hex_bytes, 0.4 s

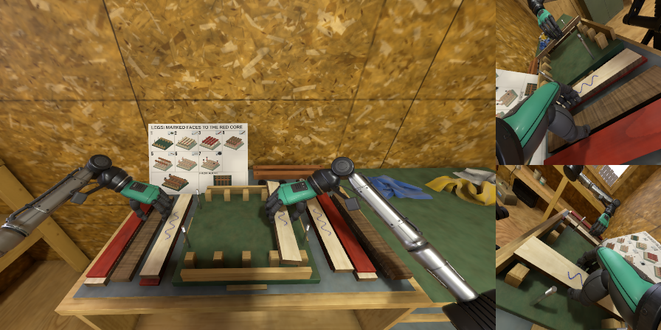R 101 397 340, -20 98 2, -98 -20 -3, 42, tips 15 17 124, 22 73 125, 5 74 125, -13 74 122, -28 70 109. L -314 439 385, 5 100 0, -100 5 -1, 52, tips 15 -13 124, 21 -80 125, 4 -81 125, -12 -81 122, -27 -83 109. Base. Head 0 26. Camera 871, 0 52 85, 100 0 0

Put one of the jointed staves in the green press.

8067D68699AC7A77F0B7E80080080080080080080080080080080080080080080080286A834800800800746800800800800800800800800800800800800800800800800800800800800
